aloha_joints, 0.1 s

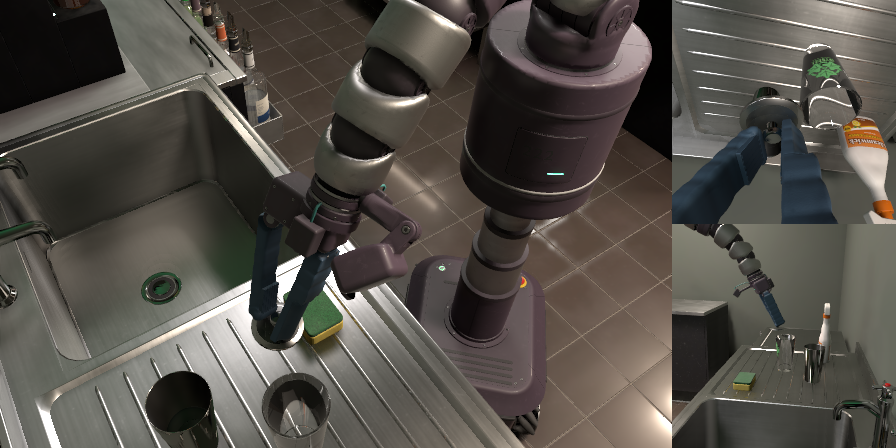R joints 45 15 -16 17 20 12 -4, 673 -358 223, 37 -29 -88, 45 89 -10, 19. Torso joints 342. Camera 1048 -207 878, -64 -14 -76, -21 98 0
[0.785, 0.270, -0.276, 0.299, 0.347, 0.202, -0.075, 0.17, 0.342]

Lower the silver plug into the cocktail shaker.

[0.862, 0.320, -0.284, 0.233, 0.205, 0.225, 0.041, 0.08, 0.342]
